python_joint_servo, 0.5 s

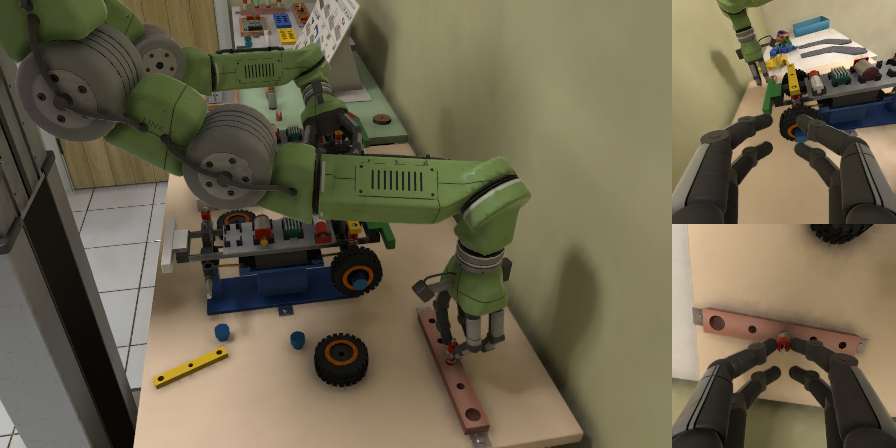R joints 10 11 35 41 33 -104 -80, 559 -281 57, 1 0 -100, -21 98 0, 12, tips 19 -14 147, 18 14 147, -18 13 146, -18 -12 147. L joints 18 -24 54 55 105 -120 14, 440 80 162, 12 -90 -42, -97 0 -26, 26, tips 18 21 147, 18 -21 146, -18 -21 147, -18 21 146. Torso joints 830. Base. Camera 281 -809 670, 14 80 -58, 99 -17 0
right.servo_j([0.176, 0.194, 0.615, 0.710, 0.576, -1.821, -1.389])
right.gripper.move(0.012)
right.move_thumb(0.019, -0.014, 0.147)
right.move_index(0.018, 0.014, 0.147)
right.move_middle(-0.018, 0.013, 0.146)
right.move_ring(-0.018, -0.012, 0.147)
left.servo_j([0.317, -0.421, 0.940, 0.954, 1.831, -2.097, 0.253])
left.gripper.move(0.026)
left.move_thumb(0.018, 0.021, 0.147)
left.move_index(0.018, -0.021, 0.146)
left.move_middle(-0.018, -0.021, 0.147)
left.move_ring(-0.018, 0.021, 0.146)
torso.move(0.830)
base.move(0.000, 0.000, 0.000)

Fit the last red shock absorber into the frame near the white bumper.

right.gripper.move(0.013)
right.move_thumb(0.019, -0.016, 0.147)
right.move_middle(-0.018, 0.004, 0.146)
right.move_ring(-0.018, -0.004, 0.147)
left.move_index(0.018, -0.020, 0.146)
